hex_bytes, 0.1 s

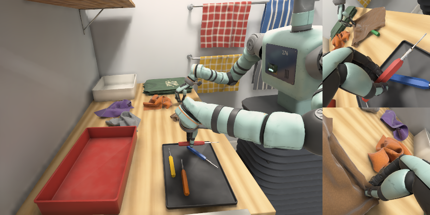R 97 453 1030, 1 100 -5, -100 1 -2, 0, tips 14 32 106, 18 44 106, 6 44 106. L 90 418 570, 0 100 1, -6 1 -100, 11, tips 13 -28 104, 18 -51 105, 4 -51 105. Base. Camera 1258, -2 43 90, 100 5 0

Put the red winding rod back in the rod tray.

800800800800800800FFF8008008008008008008008008007FD8178097F98198F0FFF800800800800800800800800800800800800
